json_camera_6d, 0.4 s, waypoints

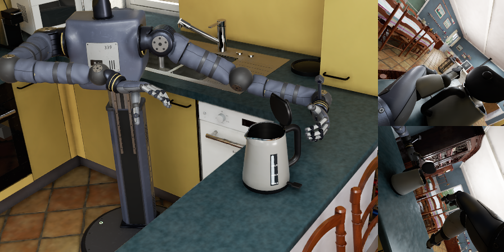R -116 -41 1701, 42 89 -19, 86 -45 -25, 96, tips 15 -12 123, 21 106 124, 4 106 125, -13 107 122, -28 104 102. L 380 6 1789, -82 39 -42, -56 -35 75, 1, tips 86 -56 93, 21 -72 126, 4 -72 125, -13 -72 121, -27 -74 109. Camera 1040, -6 -88 -48
{"right": {"position": [-0.116, -0.041, 1.701], "rotation": [0.307, 0.058, 0.950, 0.856, -0.453, -0.249], "gripper": 0.096, "thumb": [0.015, -0.012, 0.123], "index": [0.021, 0.106, 0.124], "middle": [0.004, 0.106, 0.125], "ring": [-0.013, 0.107, 0.122], "little": [-0.028, 0.104, 0.102]}, "left": {"position": [0.380, 0.006, 1.789], "rotation": [-0.146, -0.850, -0.507, -0.559, -0.352, 0.751], "gripper": 0.001, "thumb": [0.086, -0.056, 0.093], "index": [0.021, -0.072, 0.126], "middle": [0.004, -0.072, 0.125], "ring": [-0.013, -0.072, 0.121], "little": [-0.027, -0.074, 0.109]}}

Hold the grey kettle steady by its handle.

{"right": {"position": [-0.051, -0.031, 1.730], "rotation": [0.223, 0.138, 0.965, 0.847, -0.518, -0.121], "gripper": 0.096, "thumb": [0.015, -0.012, 0.123], "index": [0.021, 0.106, 0.124], "middle": [0.004, 0.106, 0.125], "ring": [-0.013, 0.107, 0.122], "little": [-0.028, 0.104, 0.102]}, "left": {"position": [0.387, 0.024, 1.802], "rotation": [0.068, -0.878, -0.474, -0.655, -0.398, 0.642], "gripper": 0.000, "thumb": [0.095, -0.063, 0.079], "index": [0.021, -0.071, 0.126], "middle": [0.004, -0.072, 0.125], "ring": [-0.013, -0.072, 0.121], "little": [-0.025, -0.074, 0.109]}}
